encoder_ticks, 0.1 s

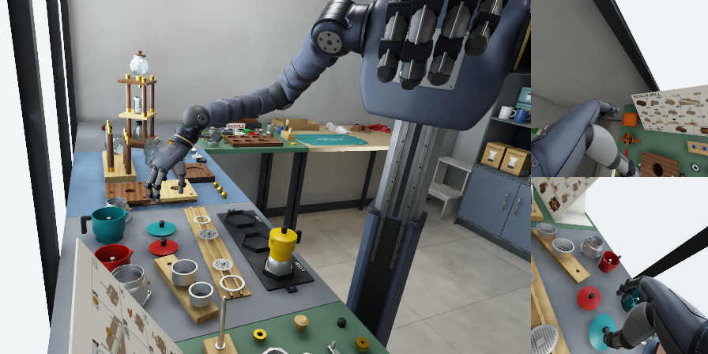R joints -42 37 34 102 59 -44 -15, 299 -543 136, 0 1 -100, 99 -14 0, 68, tips 15 5 125, 24 88 126, 6 88 125, -10 40 66, -21 39 59. L joints 88 16 -63 84 51 -97 56, 630 40 536, 0 0 -100, -100 0 0, 96, tips 15 12 123, 21 -106 124, 4 -106 125, -13 -107 122, -28 -104 102. Torso joints 900. Base. Camera 949 86 538, -83 -43 -35, -50 86 11
1574,2470,2436,3204,2717,1544,1873,68,15,5,125,24,88,126,6,88,125,-10,40,66,-21,39,59,3046,2233,1334,2999,2627,940,2680,96,15,12,123,21,-106,124,4,-106,125,-13,-107,122,-28,-104,102,900,0,0,2048

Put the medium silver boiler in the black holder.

1628,2497,2443,3100,2736,1548,1856,68,15,6,125,24,89,126,6,88,125,-10,40,66,-22,39,58,3047,2233,1334,2999,2628,940,2679,96,15,12,123,21,-106,124,4,-106,125,-13,-107,122,-28,-104,102,899,0,0,2048
